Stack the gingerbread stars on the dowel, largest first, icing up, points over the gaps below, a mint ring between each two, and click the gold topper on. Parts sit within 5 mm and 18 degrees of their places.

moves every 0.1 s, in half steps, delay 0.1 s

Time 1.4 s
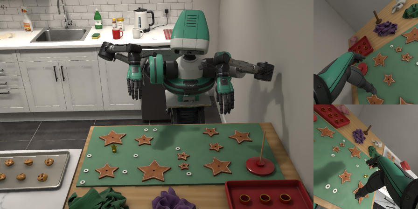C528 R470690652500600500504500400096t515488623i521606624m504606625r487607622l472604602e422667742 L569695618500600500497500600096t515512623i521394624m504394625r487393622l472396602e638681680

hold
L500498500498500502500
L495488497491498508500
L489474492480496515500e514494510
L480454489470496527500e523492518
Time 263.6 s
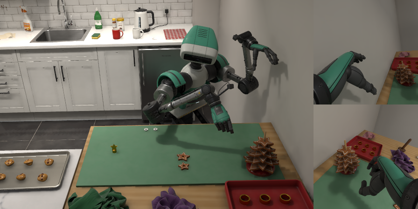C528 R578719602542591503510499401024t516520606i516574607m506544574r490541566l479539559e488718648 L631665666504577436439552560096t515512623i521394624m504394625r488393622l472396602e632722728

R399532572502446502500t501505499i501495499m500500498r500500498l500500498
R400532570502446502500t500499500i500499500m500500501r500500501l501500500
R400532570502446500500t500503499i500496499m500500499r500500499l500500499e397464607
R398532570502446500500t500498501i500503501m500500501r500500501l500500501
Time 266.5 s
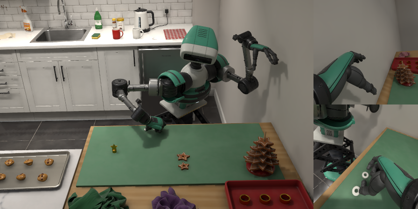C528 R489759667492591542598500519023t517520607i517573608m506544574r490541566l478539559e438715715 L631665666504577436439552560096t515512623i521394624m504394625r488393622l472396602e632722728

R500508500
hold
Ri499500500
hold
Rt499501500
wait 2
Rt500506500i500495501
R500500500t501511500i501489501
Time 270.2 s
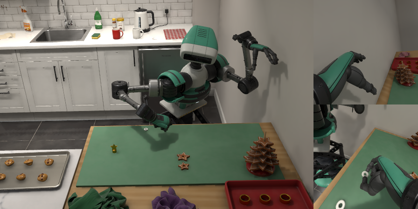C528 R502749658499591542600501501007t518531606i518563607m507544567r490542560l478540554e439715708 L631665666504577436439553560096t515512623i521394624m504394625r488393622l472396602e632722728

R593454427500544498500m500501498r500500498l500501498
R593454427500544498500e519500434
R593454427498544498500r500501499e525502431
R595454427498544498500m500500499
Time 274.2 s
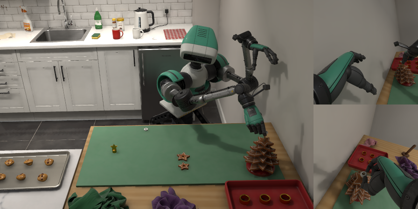C528 R613710578542591497493500400006t517533606i518562607m507545564r490543558l478541552e530703649 L631665666504577436440553560096t515512623i521394624m504394625r488393622l472396602e632722728

hold
R502500500
hold
hold
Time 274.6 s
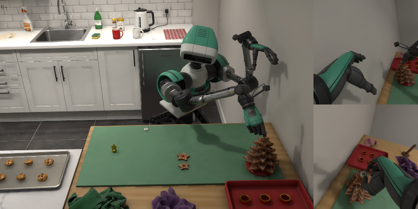C528 R613710578542591497493500400006t517533606i518562607m507545564r490543558l478541552e530704649 L631665666504577436439553560096t515512623i521394624m504394625r488393622l472396602e632722728

R500510500
R500524502
R498540502
R498546500t501502500i500497500m500500501
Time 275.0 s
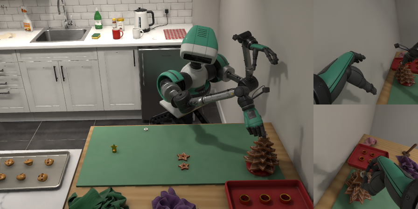C528 R613714578542591497493500400006t517533605i518563608m507545564r490543558l478541552e529705648 L631665666504577436439553560096t515512623i521394624m504394625r488393622l472396602e632722728

R500538500t501501500m500499502r500499501l501499501
R500522502i500498499r500499502l501499502
R500508502m500500502
hold
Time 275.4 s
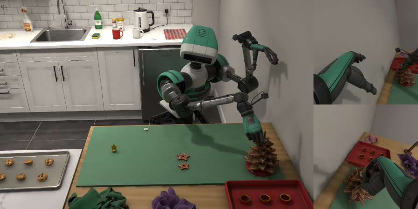C528 R612721578542591497493500400005t517533606i518562608m507544566r490542559l479540554e526710647 L631665666504577436439553560096t515512623i521394624m504394625r488393622l472396602e632722728

R502502500
hold
hold
hold
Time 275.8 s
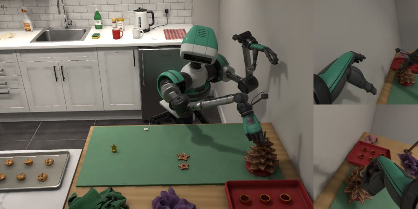C528 R612721578542591497493500400006t517532606i518563608m507544567r490542560l479540554e526710647 L631665666504577436439553560096t515512623i521394624m504394625r488393622l472396602e632722728

R500498502t500501500i500499500
Rt500501500i500499500
R502498500t500499500i500501500
Rt500498500i500502500
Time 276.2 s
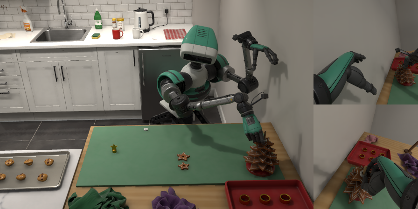C528 R612721578542591497493500400007t517532606i518563608m507544567r490542560l479540554e526710647 L631665666504577436439552560096t515512623i521394624m504394625r488393622l472396602e632722728

Rt500497500i500503500
R498496500t500497500i499503500
R494482501t500491501i499507499m500499503r500500502l500500502
R486468502m500499505r500498503
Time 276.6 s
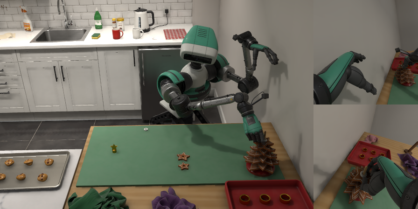C528 R612720578542591497493500400012t517529606i517566608m507544567r490542560l479540554e526710647 L631665666504577436439552560096t515512623i521394624m504394625r488393622l472396602e632722728

R460454505500498500500t500495500m500500505r500498503
R428450508i500502500r500499503l500500502
R398458520500498500500t498494500i499506500m500500502e405498492
R379474531500496500500t499493501i499507501r500500502l500500502e384508496
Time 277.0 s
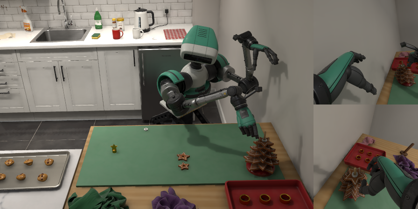C528 R602711580542591497494499400021t517522607i517572607m507544573r490540564l478540557e520708646 L631665666504577436439552560096t515512623i521394624m504394625r488393622l472396602e632722728

R373490538r500500502e375516505
R374504544502496502500
R376518546502494502500l501499501
R376530546502494500500
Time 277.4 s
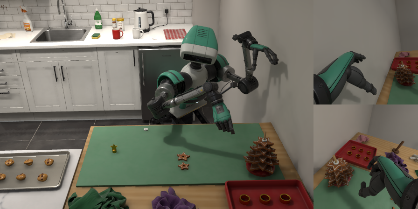C528 R576710588542591498496499400031t516515608i516579608m507543574r490540566l478540559e495711647 L631665666504577436439552560096t515512623i521394624m504394625r488393622l472396602e632722728

R382546543502494500500
R387560542
R395576538502496502500
R404586535502494502500
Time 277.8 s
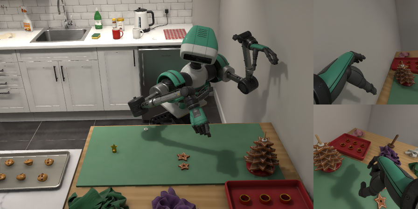C528 R551721596543590499499499400031t516515607i516579608m507543574r490540566l479539559e468715659 L631665666504577436440552560096t515512623i521394624m504394625r488393622l472396602e632722728

R412594531
R416598531500496500500e433494595
R418596530500496500500
R424584527502496500500
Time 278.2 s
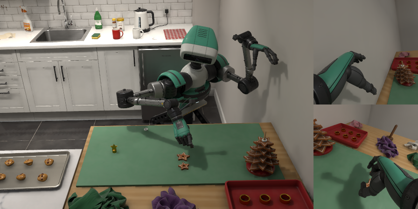C528 R533741603542591500503499400031t516515607i516579608m507543574r490540566l479539559e449714679 L631665666504577436439552560096t515512623i521394624m504394625r488393622l472396602e632722728

R441562522
R462538515500498500500
R483518507
R494506501
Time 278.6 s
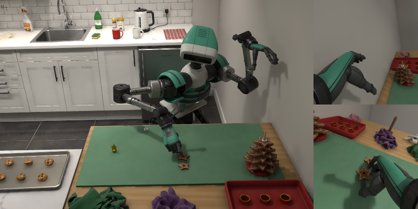C528 R522752607543590501504500400031t516515607i516579608m507543574r490540566l479539559e442713693 L631665666504577436439553560096t515512623i521394624m504394625r488393622l472396602e632722728

hold
hold
hold
R501506492500496502500
R501516482500492502500
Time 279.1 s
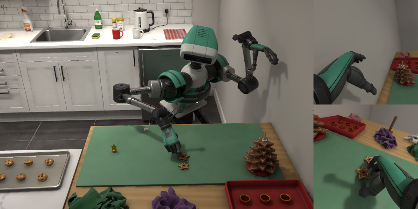C528 R522753607542591502504500400031t516515607i516579608m507543574r490540566l479539559e442713694 L631665666504577436439553560096t515512623i521394624m504394625r488393622l472396602e632722728

R502528475500492500500
R500532478500492500500
R500528488
R499518496
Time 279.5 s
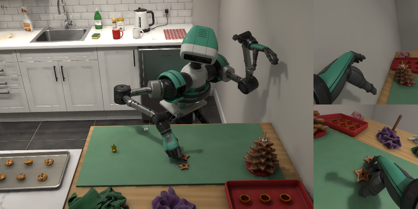C528 R522758602542591504510500401031t516515607i516579608m507543574r490540566l479539559e444713690 L631665666504577436439552560096t515512623i521394624m504394625r488393622l472396602e632722728

R500510500
hold
hold
hold
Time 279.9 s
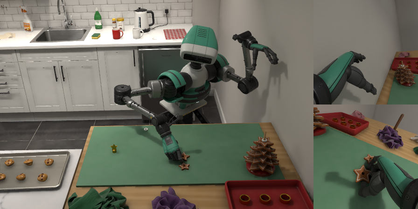C528 R522760602542591504511500401031t517516607i516579608m507543574r490540566l479539559e444713689 L631665666504577436439553560096t515512623i521394624m504394625r488393622l472396602e632722728

Rt499499501
hold
Rt498499501
hold
Rt499502500i500497500
R500504500t500508499i501492499
Rt501511499i501489499
R500502500t501512500i501488500
Rt500503500i500499500
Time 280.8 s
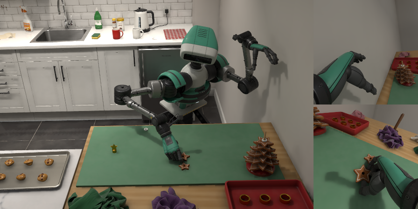C528 R522760602542591505511500401022t517521607i517572607m507543574r490540566l479539559e444713689 L631665666504577436439553560096t515512623i521394624m504394625r488393622l472396602e632722728

Rt500502499i501497498m500500499r500501498l500500499
Rt499506497i501493496m500500497r500500497l500500497
Rt500507497i502491496r500500497l501500497
Rt499506498i501493497m500500497r500500497
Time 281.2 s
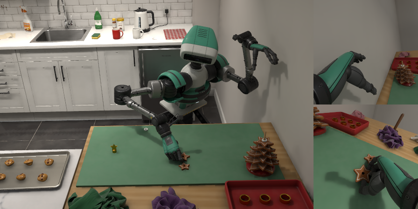C528 R522760602542591505511500401022t517521607i517571607m507544573r490540564l479539558e444713689 L631665666504577436439553560096t515512623i521394624m504394625r488393622l472396602e632722728

Ri501494498m500500497r500500497l501501498
Rt499502499i500497499m500500497r500500497l500500498
Rm500500497r500500497l500500498
R500498500m500500497r500500497l500500498
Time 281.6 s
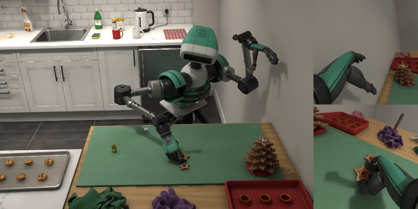C528 R522760602542591505511500401021t517521606i517571607m507544568r490540561l479540555e444713689 L631665666504577436439553560096t515512623i521394624m504394625r488393622l472396602e632722728

R500484500m500500497r500501498l500501498
R504466497
R521436492t500501500m500501498r499501499l500501499
R540412485e518508460
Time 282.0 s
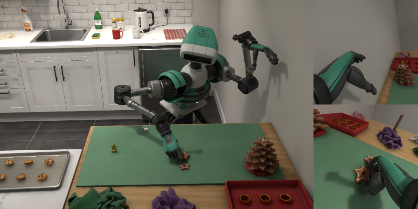C528 R522757602542591505511500401021t517522606i517572607m507544565r490541558l479540552e444713689 L631665666504577436439553560096t515512623i521394624m504394625r488393622l472396602e632722728

R553394481e529510442
R561388479r500502499e540510428
R567386476e553508420
R571388476
